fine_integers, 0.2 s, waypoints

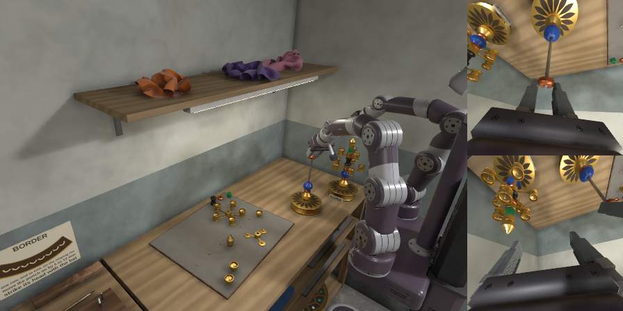R 372 -271 378, 59 -15 -79, 25 97 0, 94. L 448 -111 297, 48 -37 -80, 61 79 0, 31. Base. Camera -61 1011 843, 60 -67 -43, -74 -67 2
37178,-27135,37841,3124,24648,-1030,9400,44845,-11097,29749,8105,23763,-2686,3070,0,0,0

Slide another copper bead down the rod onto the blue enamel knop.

37175,-27131,37842,3122,24649,-1037,9400,44872,-11053,29245,8105,23755,-2687,0,-1,3,0
